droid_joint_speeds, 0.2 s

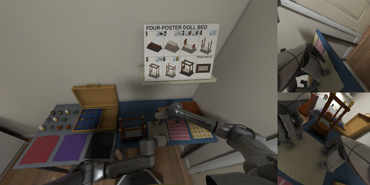R joints 25 47 -52 100 78 -52 -50, 505 -192 23, 0 2 -100, 5 100 2, 28, tips 15 28 134, 26 73 135, 7 73 135, -11 43 71. L joints 15 8 -78 94 -11 -44 -10, 386 -183 21, 56 -7 -83, 6 100 -4, 15, tips 15 -29 134, 17 -72 135, 7 -47 80, -10 -44 71. Torso joints 863. Base. Head -4 45. Camera 135 -8 784, 70 -5 -71, -7 -100 0

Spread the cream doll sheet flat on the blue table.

[-0.01, -0.04, -0.01, -0.07, 0.00, 0.02, -0.05, 0.73, 0.000, 0.000, 0.000, 0.000, 0.000, 0.000, 0.000, 0.000, 0.000, 0.000, 0.000, 0.000, -0.02, -0.01, 0.01, -0.08, -0.03, 0.08, 0.01, 0.86, 0.000, 0.000, 0.000, 0.000, 0.000, 0.000, 0.000, 0.000, 0.000, 0.000, 0.000, 0.000, 0.000, 0.000, 0.000, 0.00, 0.00, 0.00]
